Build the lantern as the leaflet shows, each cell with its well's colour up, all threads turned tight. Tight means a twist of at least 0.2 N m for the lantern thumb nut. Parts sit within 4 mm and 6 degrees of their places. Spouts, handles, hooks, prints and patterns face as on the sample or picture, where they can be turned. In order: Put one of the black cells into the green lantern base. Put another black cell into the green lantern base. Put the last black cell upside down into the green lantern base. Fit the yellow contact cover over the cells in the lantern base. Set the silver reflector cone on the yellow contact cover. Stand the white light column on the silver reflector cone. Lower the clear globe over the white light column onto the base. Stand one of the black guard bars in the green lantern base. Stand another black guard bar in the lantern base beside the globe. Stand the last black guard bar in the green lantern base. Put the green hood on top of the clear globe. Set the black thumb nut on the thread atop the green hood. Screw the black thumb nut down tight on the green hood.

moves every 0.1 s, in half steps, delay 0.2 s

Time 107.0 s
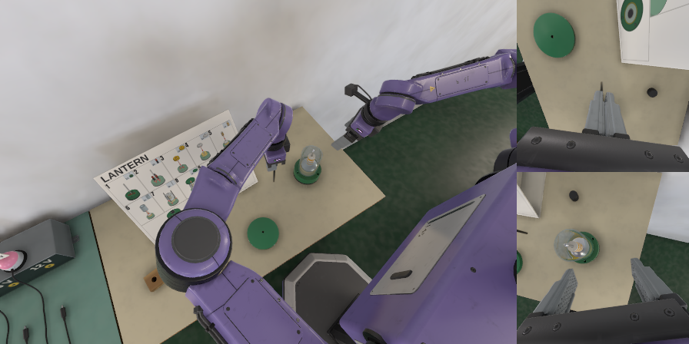C562 R565653361472594520558500581082e663588358 L511659338500600498474502597004e481582264

L577542541
L546532525
hold
hold
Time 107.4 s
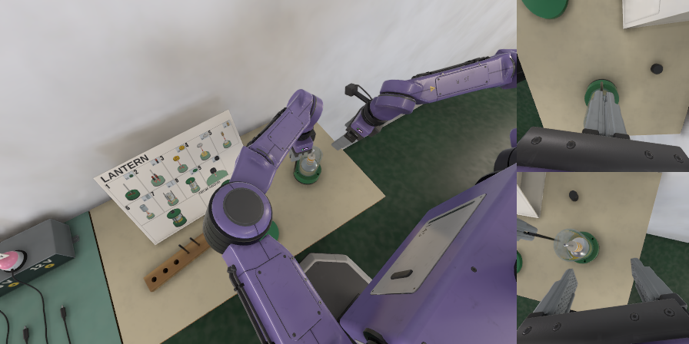C562 R565653361472594520558500581082e663588358 L529664348500600499471501596004e494587275

L500502500
hold
hold
L501510502
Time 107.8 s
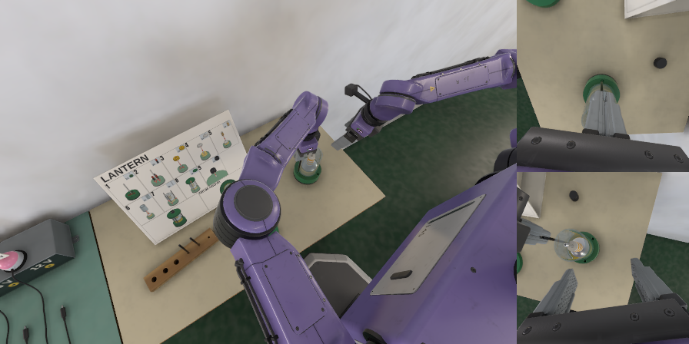C562 R565653361472594520558500581082e663588358 L532666350500600500471500596004e496589277

L502518501501500502500
L502526501
L502528501
L502528501499500502500
L502526501
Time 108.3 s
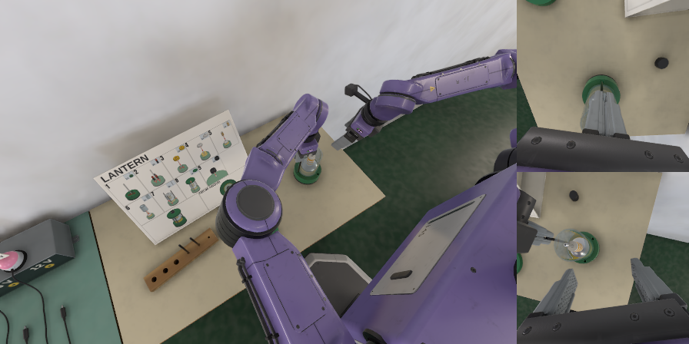C562 R565653361472594520558500581082e663588357 L532669350500600500471500596004e497590277

L502520501499500502500
hold
hold
hold
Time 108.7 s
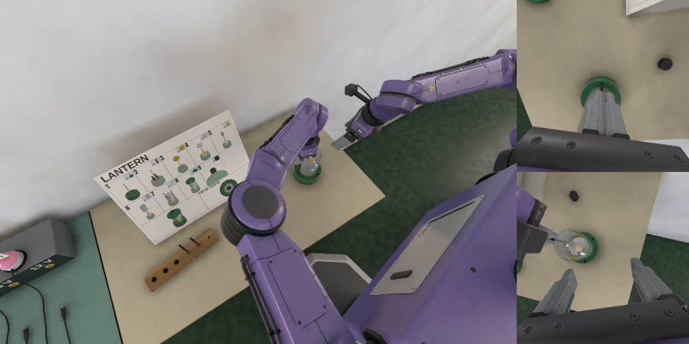C562 R565653361472594520558500581082e663588357 L532673350498600499471500596004e499593278

hold
L500500500500500500510
L500500500500500500505
R508498506
R520494520
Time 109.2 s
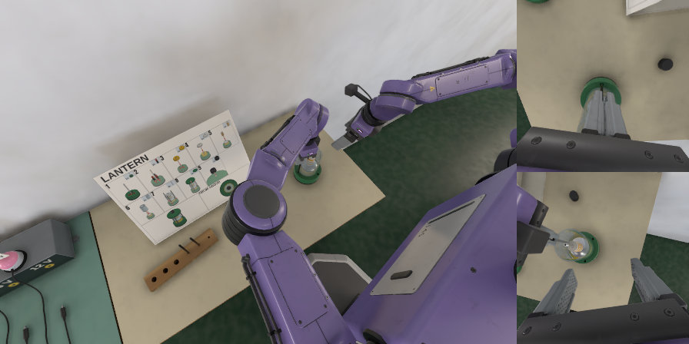C562 R565653361472594520558500581082e663588358 L532673350498600499471500596014e499593278

R539490539
R559488557
R575492565 L500500500500500500508
R585500564
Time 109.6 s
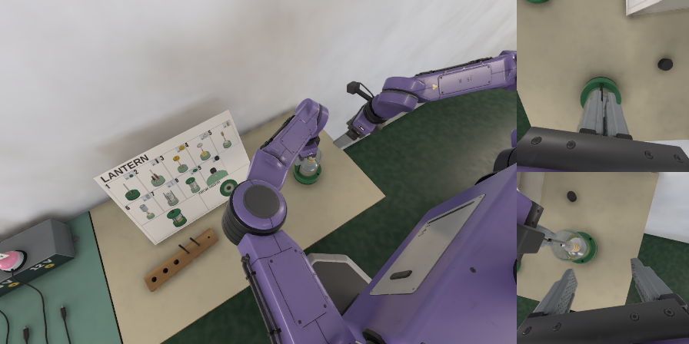C562 R567652363472594520558500581082e666590356 L532673350498600499471500596008e499593278

R584508552 L499488498
R570512539 L499468498
R550510524 L493440496
R528506513 L485412492501502498500
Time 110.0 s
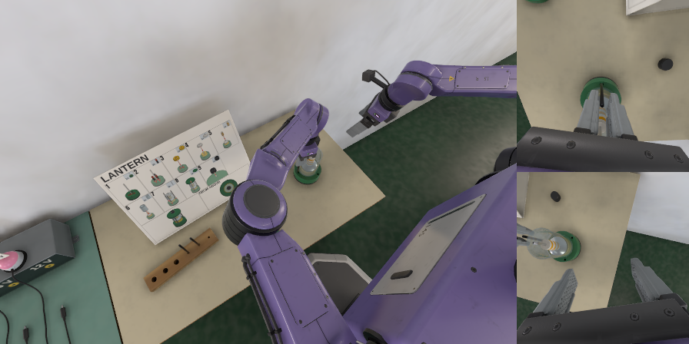C562 R580652373472594520558500581082e677598345 L532673351498600499471500596016e499593278

L461406479501508498500
L431418460501518498500
L402442441500528500500
L384464430501534502500
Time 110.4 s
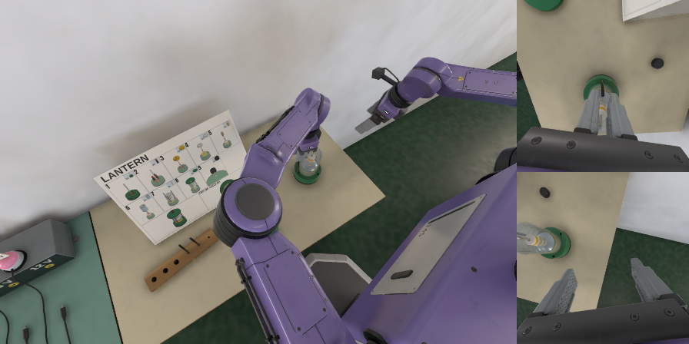C562 R586653376472594520558500581082e681602340 L530662349499600500472500596016e495586276

L376480423501538504518
L373488420501540504500
L373492418499540504500
L374494416499540504500
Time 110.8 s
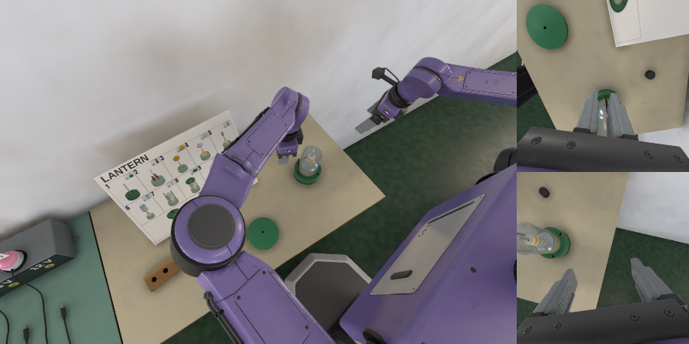C562 R586653376472594520558500581082e681602340 L514654340498600501487499599031e482580265

L375498413499542504500
L378502408499542504500
L383506405500542506500
L389510401500542506500
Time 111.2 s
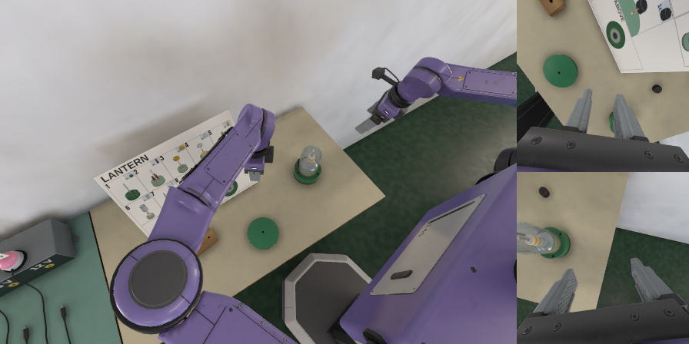C562 R586653376472594520558500581082e681602340 L495653328497600502509498600034e471577249

L392514398500542506500
L395520395499544504500
L399522392499544504500
L403526391499544504500
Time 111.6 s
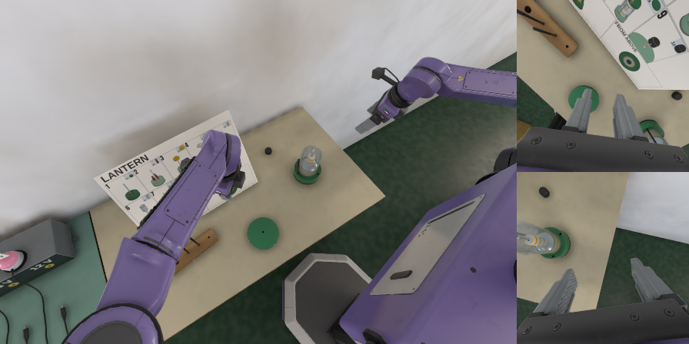C562 R586653376472594520558500581082e681602340 L476654313494600504532498595034e464576232

L405530393501542504500
L410538396501540504500
L425548414501534504500
L452558443499522504500
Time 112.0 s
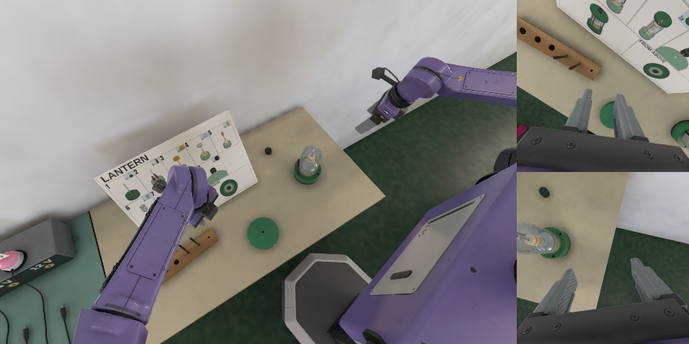C562 R586653376472594520558500581082e681602340 L460658296493600505553499585034e461578213

L475554469499512502500
hold
hold
L500504500
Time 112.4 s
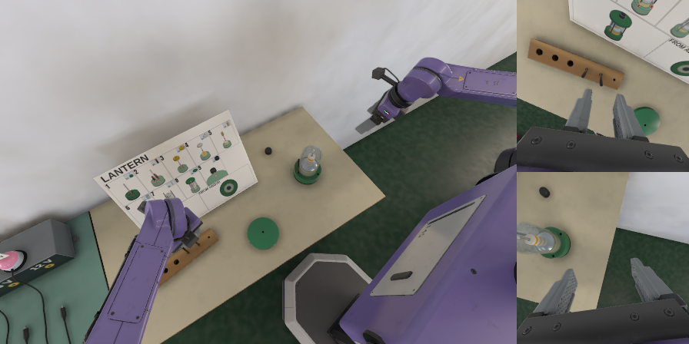C562 R586653376472594520558500581082e681602340 L451666285493599507565499576034e461582203

hold
hold
hold
L500514500500500500483
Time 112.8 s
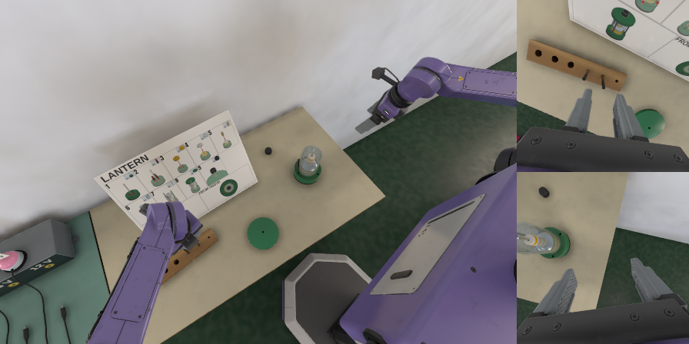C562 R586653376472594520558500581082e681602340 L451668285492599507566500575034e461582204

L500526500
L502540499
L500544500
L502544499
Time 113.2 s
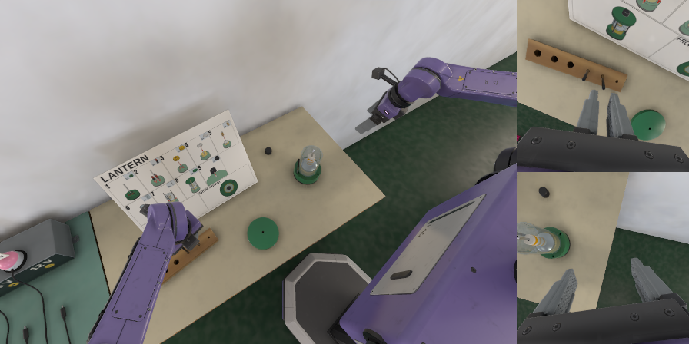C562 R586653376472594520558500581082e681602340 L451670285493599507566500575017e461583204

L500538500
L500526500
L500514500500500500500
hold
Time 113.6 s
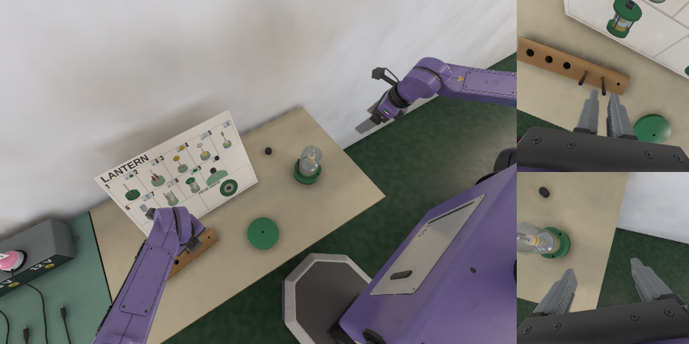C562 R586653376472594520558500581082e681602340 L451676285493600507566500575017e460585206

L502502499500500500483
L500500500
hold
hold
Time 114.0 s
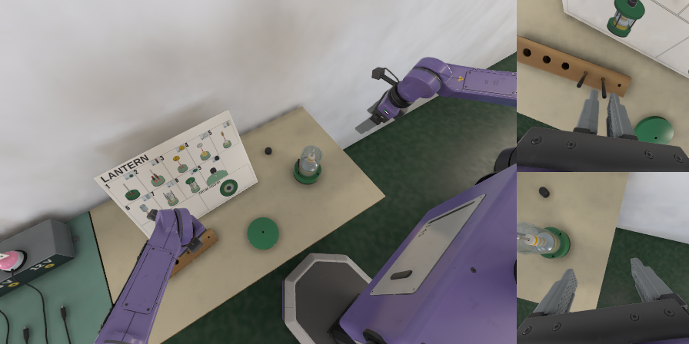C562 R586653376472594520558500581082e681602340 L451678285493600507566500575006e460586207

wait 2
L500472500
L504446501
L531424515
L564424529
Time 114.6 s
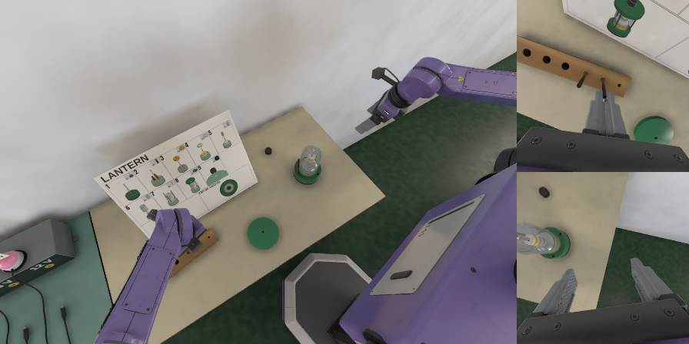C562 R586653376472594520558500581082e681602340 L451678285493599507566500575004e460585206

L599442544
L620466555
L632482560499502498500
L636490561
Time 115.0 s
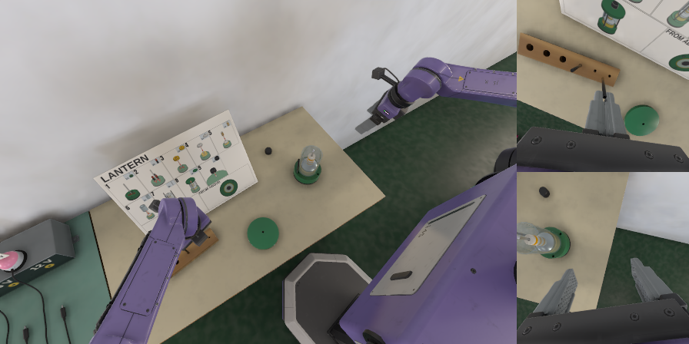C562 R586653376472594520558500581082e681602340 L458666288492599507566500575004e461581207

L637492563
L637494563500502500500e510496601
L637494565
L638494567
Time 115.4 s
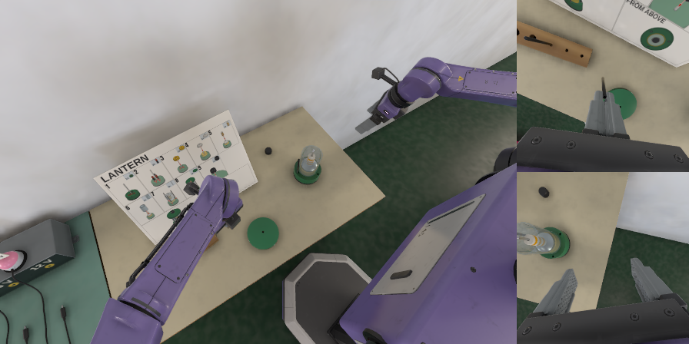C562 R586653376472594520558500581082e681602340 L479664298493600507566500575004e461578219

L636494567
L636494569501502498500
L635492570
L633492572
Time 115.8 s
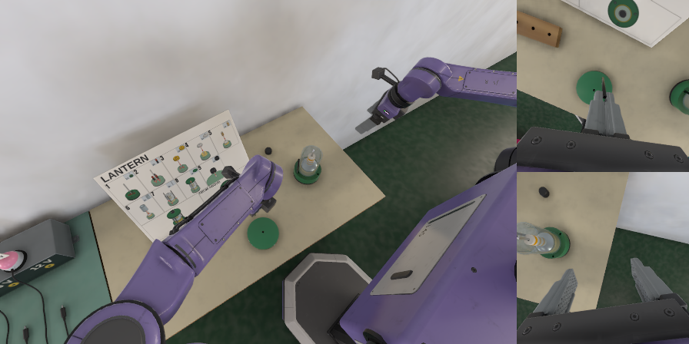C562 R586653376472594520558500581082e681601340 L500663308492599506567501574004e465578237

L631492573
L632492575500502500500
L632492575
L632492576
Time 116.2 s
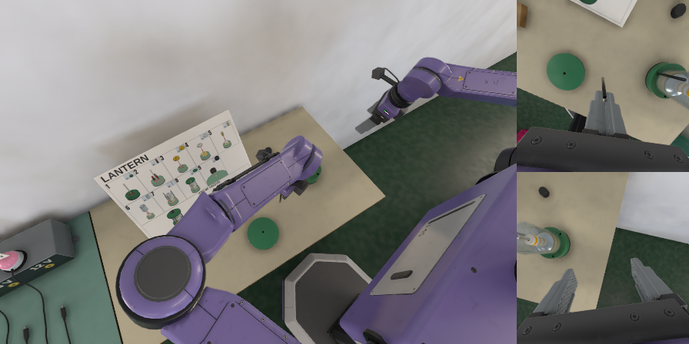C562 R586653376472594520558500581082e681601340 L521662319493600506567500574004e474578255

L630494577
L626496578502502499500
L611506582
L591518585
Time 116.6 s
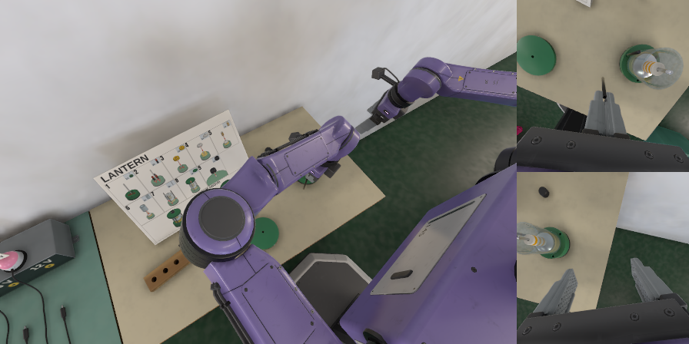C562 R586653376472594520558500581082e681601340 L541661330492600506568501573004e489580271

L546532573
L506538554
L484532533
L481518515
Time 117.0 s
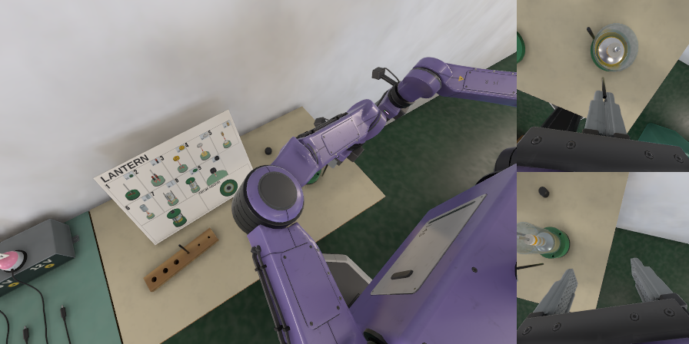C562 R586653376472594520558500581082e681601340 L557663343492600506568501573004e506585281

hold
hold
hold
hold
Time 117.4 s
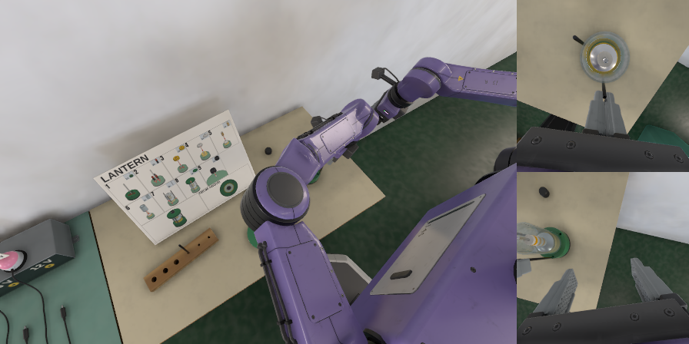C562 R586653376472594520558500581082e681601340 L555667347493599507568500573004e507588282

L497510503
L495518503
L495526503
L497528503
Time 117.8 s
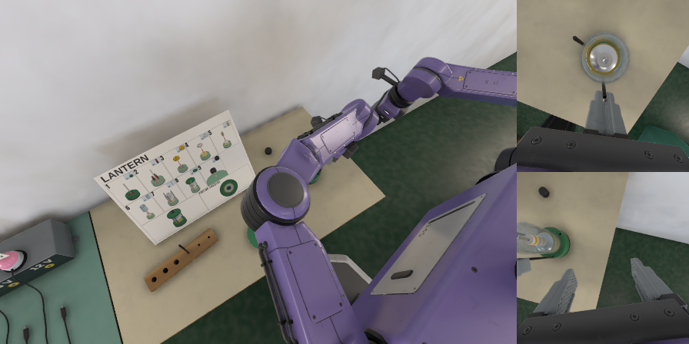C562 R586653376472594520558500581082e681601340 L555667347492599507568500573004e507588282

L497528503499500498500
L497526503
L498520501499500496500
hold
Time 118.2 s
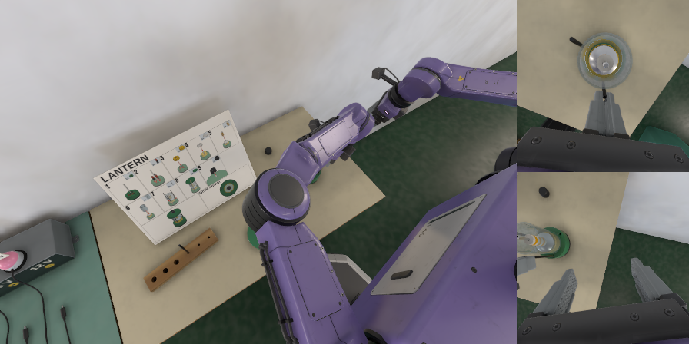C562 R586653376472594520558500581082e681601340 L555671348493600506568500573004e508591282

hold
hold
L500500500500500500510
L500500500500500500505
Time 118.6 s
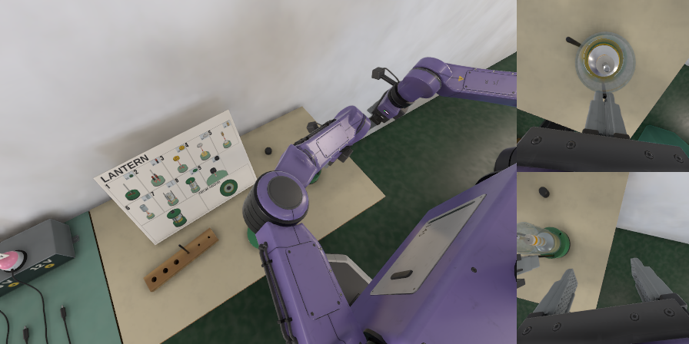C562 R586653376472594520558500581082e681601340 L554673348494600506568500573004e508593282

hold
hold
hold
hold
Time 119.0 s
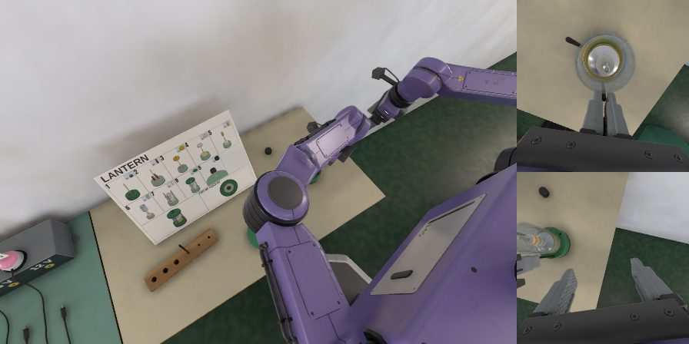C562 R586653376472594520558500581082e681601340 L554674348494600506568500573008e508593282

L500500500500500500508
hold
hold
hold
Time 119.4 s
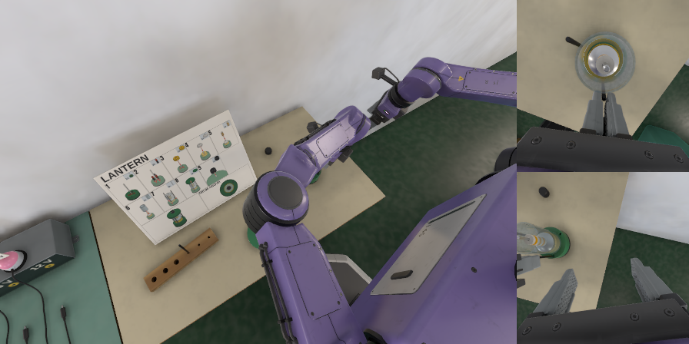C562 R586653376472594520558500581082e681601340 L554673348494600506568500573014e508593282

L499496498
L499478498
L501454498
L500424494
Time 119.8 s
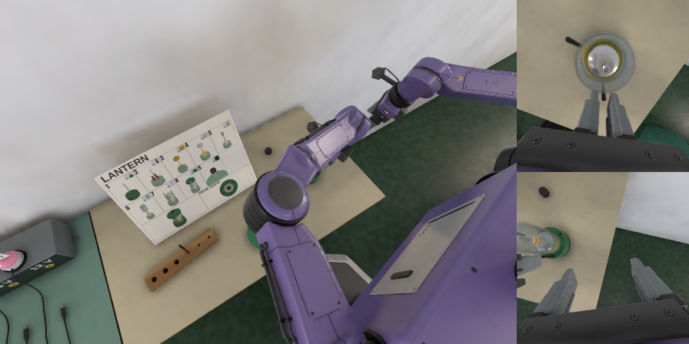C562 R586653376472594520558500581082e681601340 L554674348494600506568500573016e508593282

L496404485501500502500
L464414464
L424438448498498501500
L389470434
